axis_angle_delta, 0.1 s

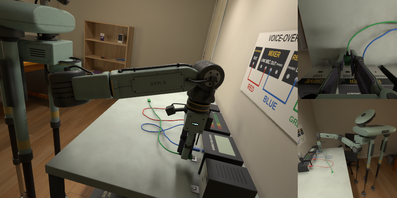R 716 -339 56, -1 1 -100, 26 97 0, 16. Base. Camera 533 -769 381, 10 93 -36, 99 -5 14

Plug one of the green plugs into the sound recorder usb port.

position: 0.4 0.0 0.0; rotation: -0.74 -0.63 0.24 0.4; gripper: 0.0
base: 0.0 0.0 0.0
